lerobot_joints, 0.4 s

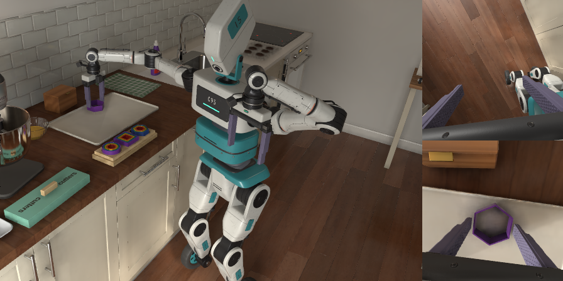R joints 71 93 -71 56 91 -90 34, 286 -745 42, 0 0 -100, -94 -34 0, 90. L joints 165 65 -127 105 -54 115 -142, 320 360 311, 0 0 -100, 0 -100 0, 128. Torso joints 380. Base. Camera 1234 1130 1017, -61 -62 -50, -74 66 8
{"right_j1.pos": 70.9, "right_j2.pos": 92.7, "right_j3.pos": -71.2, "right_j4.pos": 56.5, "right_j5.pos": 90.7, "right_j6.pos": -90.4, "right_j7.pos": 34.4, "right_grip.pos": 70, "left_j1.pos": 164.8, "left_j2.pos": 64.6, "left_j3.pos": -126.7, "left_j4.pos": 104.9, "left_j5.pos": -53.6, "left_j6.pos": 114.6, "left_j7.pos": -141.6, "left_grip.pos": 100, "t1.pos": 379.5, "forward.pos": 0.0, "left.pos": 0.0, "turn_left.pos": 0.0}

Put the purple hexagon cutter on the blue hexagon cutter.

{"right_j1.pos": 70.0, "right_j2.pos": 92.7, "right_j3.pos": -72.1, "right_j4.pos": 56.5, "right_j5.pos": 91.8, "right_j6.pos": -88.7, "right_j7.pos": 34.4, "right_grip.pos": 70, "left_j1.pos": 164.8, "left_j2.pos": 64.6, "left_j3.pos": -126.7, "left_j4.pos": 104.9, "left_j5.pos": -53.6, "left_j6.pos": 114.6, "left_j7.pos": -141.6, "left_grip.pos": 100, "t1.pos": 379.6, "forward.pos": 0.0, "left.pos": 0.0, "turn_left.pos": 0.0}
